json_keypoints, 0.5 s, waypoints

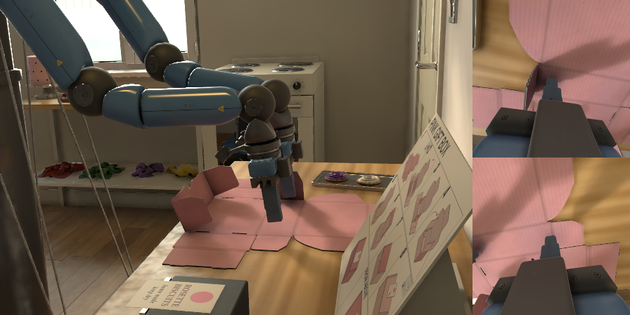R 613 -156 45, 14 0 -99, 1 -100 0, 0. L 614 31 33, 13 0 -99, 1 -100 0, 0. Base. Camera 806 -1195 435, -24 94 -25, 97 24 -4
{"right": {"points": [596.8, -156.7, 164.0, 613.0, -146.3, 45.1, 613.2, -166.3, 45.1]}, "left": {"points": [597.9, 30.2, 152.5, 613.7, 20.8, 33.4, 613.5, 40.8, 33.5]}, "base": [0.0, 0.0, 0.000]}

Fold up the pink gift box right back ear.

{"right": {"points": [594.0, -245.3, 161.7, 612.1, -235.1, 43.1, 612.2, -255.1, 43.1]}, "left": {"points": [595.8, 30.7, 122.1, 613.7, 20.8, 3.5, 613.5, 40.8, 3.5]}, "base": [-0.4, -0.6, 0.000]}
